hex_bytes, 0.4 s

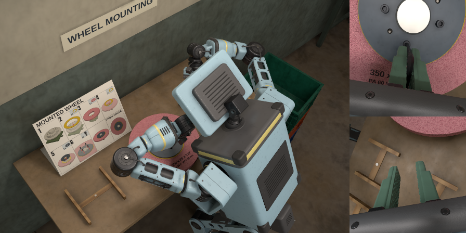R 197 1530 1253, 4 84 -54, -97 16 17, 24. L 93 1577 988, -17 97 19, 74 0 67, 6. Base. Camera 1733, 5 81 58, 100 -6 0

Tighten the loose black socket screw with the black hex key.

800800800800800800C8D80B80A7DB81B7FF7CDFFF800800800
